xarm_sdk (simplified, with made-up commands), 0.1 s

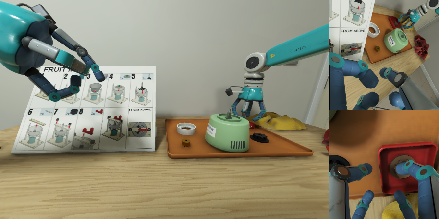R 599 -385 64, 8 -2 -100, 63 -78 7, 51, tips 0 -32 123, 32 0 123, 0 32 123, -32 0 123. L 394 106 216, 45 -76 -47, 23 -41 88, 6, tips 0 0 123, 19 0 91, 0 -19 91, -19 0 91. Base. Camera 171 -6 206, 97 -7 -24, -7 -100 0
right.set_servo_cartesian([599.2, -384.9, 63.8, 176.2, -2.6, 39.1])
right.set_gripper_position(341)
right.move_thumb(0.0, -32.1, 123.1)
right.move_index(32.3, 0.0, 123.1)
right.move_middle(0.0, 31.9, 123.1)
right.move_ring(-31.9, 0.0, 122.9)
left.set_servo_cartesian([393.8, 105.8, 216.0, 118.1, -0.6, 30.3])
left.set_gripper_position(39)
left.move_thumb(0.0, -0.1, 123.2)
left.move_index(19.1, 0.0, 91.2)
left.move_middle(0.0, -19.4, 91.0)
left.move_ring(-19.1, 0.0, 91.2)
base.move(0.0, 0.0, 0.0)

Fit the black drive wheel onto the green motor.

right.set_servo_cartesian([552.9, -379.7, 62.2, 177.6, -1.8, 37.6])
right.set_gripper_position(340)
right.move_thumb(0.0, -31.8, 123.4)
right.move_index(32.5, 0.0, 123.1)
right.move_middle(0.0, 32.0, 123.1)
right.move_ring(-32.1, 0.0, 122.8)
left.set_servo_cartesian([393.5, 105.5, 216.5, 118.1, -0.7, 30.3])
left.set_gripper_position(38)
left.move_thumb(0.0, -0.5, 123.6)
left.move_index(19.2, 0.0, 91.1)
left.move_middle(0.0, -19.6, 91.6)
left.move_ring(-19.2, 0.0, 91.1)
